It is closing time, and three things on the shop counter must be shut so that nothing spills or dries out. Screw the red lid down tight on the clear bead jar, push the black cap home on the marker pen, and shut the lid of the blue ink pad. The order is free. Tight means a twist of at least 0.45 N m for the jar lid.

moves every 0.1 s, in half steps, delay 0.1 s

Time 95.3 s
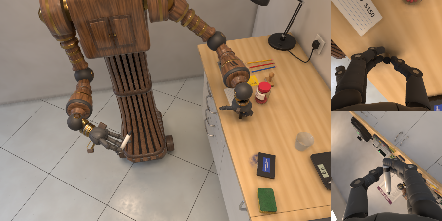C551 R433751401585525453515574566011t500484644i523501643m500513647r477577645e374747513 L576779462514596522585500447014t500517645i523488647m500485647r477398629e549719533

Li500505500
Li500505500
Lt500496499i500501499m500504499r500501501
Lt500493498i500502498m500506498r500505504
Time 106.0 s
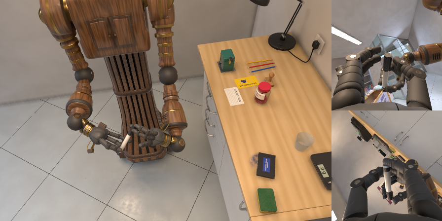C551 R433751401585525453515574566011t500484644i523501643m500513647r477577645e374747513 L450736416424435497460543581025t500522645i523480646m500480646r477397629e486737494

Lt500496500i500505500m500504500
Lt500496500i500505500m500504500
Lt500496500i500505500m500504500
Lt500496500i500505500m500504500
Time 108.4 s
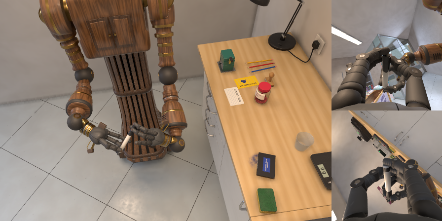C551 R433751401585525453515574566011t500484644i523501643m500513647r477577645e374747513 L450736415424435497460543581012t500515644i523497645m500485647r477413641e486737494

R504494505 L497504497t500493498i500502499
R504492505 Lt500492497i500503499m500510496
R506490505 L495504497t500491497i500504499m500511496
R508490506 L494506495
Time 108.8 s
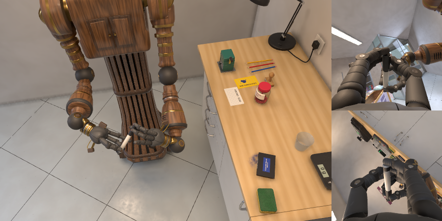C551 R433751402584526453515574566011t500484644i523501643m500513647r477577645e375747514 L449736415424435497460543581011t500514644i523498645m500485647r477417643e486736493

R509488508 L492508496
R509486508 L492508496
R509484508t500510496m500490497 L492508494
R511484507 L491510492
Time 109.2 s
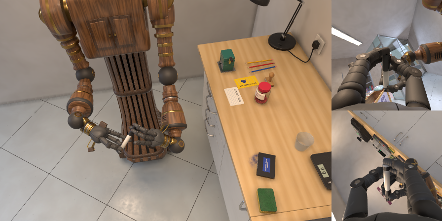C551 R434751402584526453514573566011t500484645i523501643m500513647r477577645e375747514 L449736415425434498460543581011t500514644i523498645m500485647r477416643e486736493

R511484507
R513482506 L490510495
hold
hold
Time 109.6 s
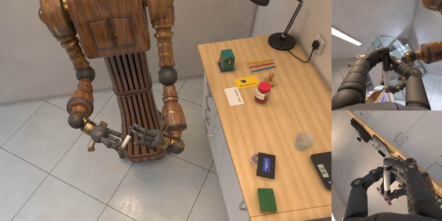C551 R434751402584527453514573566011t500485644i523502644m500514647r477577645e376747515 L449736414425434498460544581011t500514645i523497646m500485647r477416643e486736492

hold
R511480507 L490512495
R511478507 L490514495
R513478508 L489514493
R513476508
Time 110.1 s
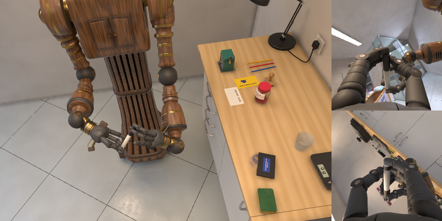C551 R434751403584527453514573567011t500485644i523503644m500514647r477577645e376747515 L449736414425434498460544581011t500514644i523496646m500485647r477416643e486735491

hold
L488516495
hold
hold
hold
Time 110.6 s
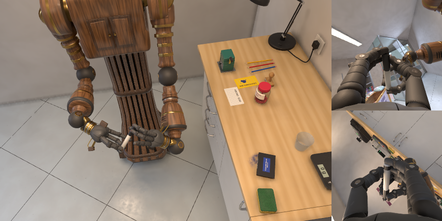C551 R434751403584528453514573567012t500485644i523504645m500515648r477577645e376747515 L449736414425434498460544580011t500514644i523495646m500485647r477416643e486735491

R512476505 L491514497
R511478503 L491514499
R508482499 L494512500
R504486499 L496508501
R501490497 L499504503
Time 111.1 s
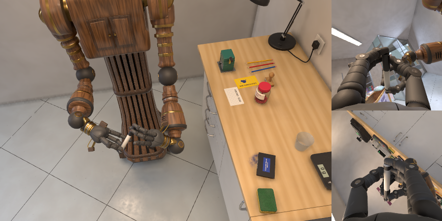C551 R434751402584527453514573566011t500485644i523503644m500515648r477577645e376747514 L449736414425434498460543581011t500513644i523496646m500485647r477416643e486736492

R501494496 L501502504
R499498496 L501500504
R497500499
R497500499 Lt500493497i500501499m500509497
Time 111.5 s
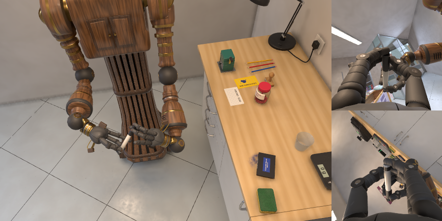C551 R433750401585525453515574566011t500485644i523502644m500515648r477577645e375747513 L449736415424435497460543581011t500513644i523498645m500485647r477416643e486737494

Rt500506498i500501500m500490496 L501498502t500494498i500499500
Lm500508497
Ri500501501
Rm500489496 Lt500493497i500501499m500510496
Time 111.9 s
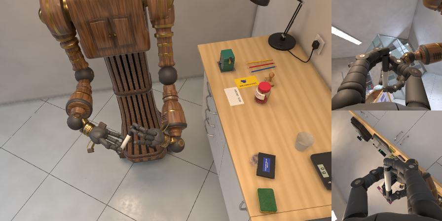C551 R433750401585525453515574566011t500485644i523502644m500515648r477577645e374747513 L449736415424435497460543581011t500513644i523497645m500484647r477416643e486737494

Rt500508497i500499500 Li500502499m500511496
Rt500506498m500491497 Lt500491496i500503499m500512496
Rt500502499m500497499
Rt500499500i500501500m500501500
Rt500498500i500503500m500502500
Rt500496500i500504500m500503500
Rt500495500i500505500m500504499 L500500500
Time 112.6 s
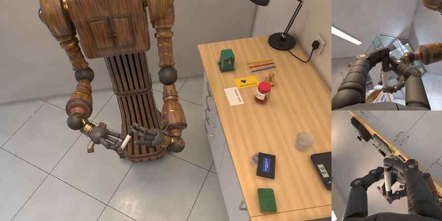C551 R433751401585525453515574566015t500484644i523503644m500517648r477577645e374747513 L449736415424435497460543581011t500513644i523498645m500484647r477416643e486737494

Rt500489500i500518502m500509499r500511494
Rt500492500i500518502r500517491
Ri500515502m500505500
Ri500508501r500514491
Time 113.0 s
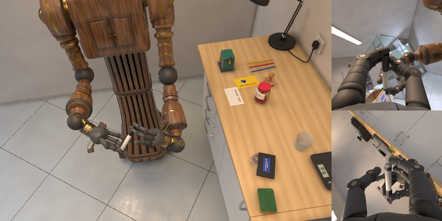C551 R433751401585525453515574566030t500476644i523517646m500524647r477586641e374747513 L449736415424435497460543581011t500513644i523498645m500484647r477416643e486737494

Rt500499501r500510492
R495498504r500507494
R488496508r500503497
R479492513r500504496 L503498501
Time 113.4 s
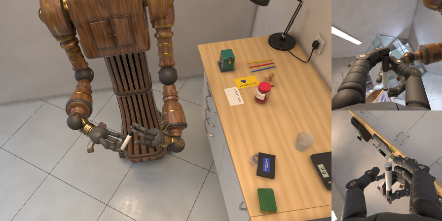C551 R433750401585525453515574566034t500474645i523524646m500525647r477599632e374747513 L449736415424435497460543581011t500513644i523498645m500484647r477416643e486737494

R470490518r500504496 L511500503502500499500
R459488523 L529502505505502494500m500513495
R454486527 L549504510510506491500
R458484526 L574506514515508482500
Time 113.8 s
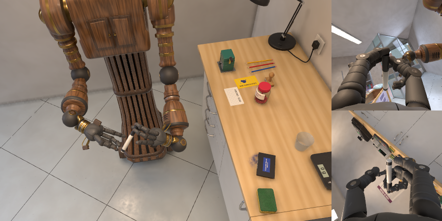C551 R426749405585525453515574566034t500474645i523524646m500525647r477599633e367748517 L452736415423436496461542582011t500513644i523498645m500485647r477416643e488737495

R467488521r500504496 L590510518523510474500
R477492514 L596514518532512469500
R486494509 L598516517537512465500
R493496504 L597516520538512463500i500501500
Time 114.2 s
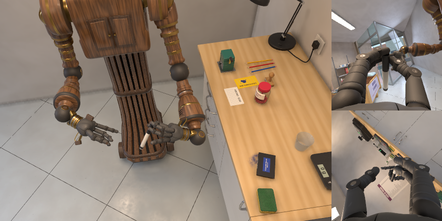C551 R418746410585525453515574566034t500474645i523524646m500525647r477598633e356747520 L470739419412453493475533591011t500513644i523498645m500485647r477416643e503738502

Rr500504496 L596516518539508464500
L594516518541504464500
L594516518541502464500
L594514518541500464500
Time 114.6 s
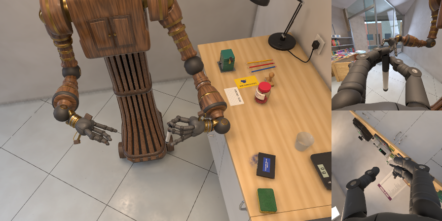C551 R417746410585525453515574566034t500474645i523524646m500525647r477598633e355747521 L492744423402482488487508599011t500513644i523498645m500485647r477416643e521734508

Rr500504496 L592514519543496463500
L592516519541492464500
L592516519541490464500
L591516517541488464500
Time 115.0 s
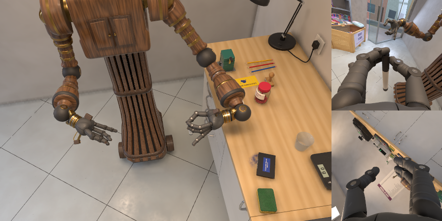C551 R418746410585525453515574566034t500474645i523524646m500525647r477598633e355747521 L513748427402514485482480596011t500513644i523498645m500485647r477416643e536727513

Rr500504496 L591514517539484464500
L590514518537482465500
L590516518537480463500
L590516518535476464500
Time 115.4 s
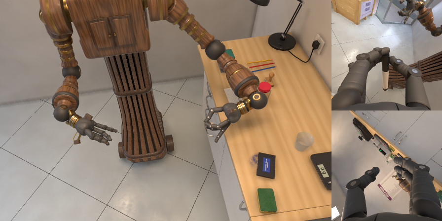C551 R418746410585525453515574566034t500474645i523524646m500525647r477597634e355747521 L533752431412545483463460584011t500513644i523498645m500485647r477416643e547719517

L590516520535474464500
Rr500504496 L590518520532472462500
L591518517528470464500
L590516518526470462500
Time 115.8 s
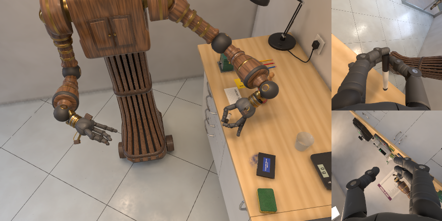C551 R418746410585525453515574566034t500474645i523524646m500525647r477597634e355747521 L554757435432571483436454562011t500513644i523498645m500485647r477416643e554712520

L590516518526468462500
Rr500504497 L590518518523466461500
L591518517519464460500
L590520518517464461500
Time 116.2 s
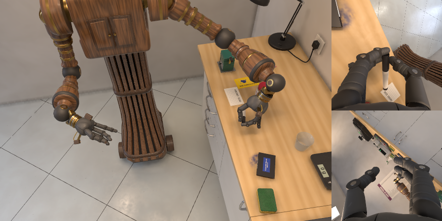C551 R418746410585525453515574566034t500474645i523524646m500525647r477597634e355747521 L575761438459590485413466535011t500513644i523498645m500485647r477416643e557707522

Rr500504496 L590522518513464462500
L588530512509466463500
Rr500504497 L583542505509470468500
Rr500502498 L573552498505478477500
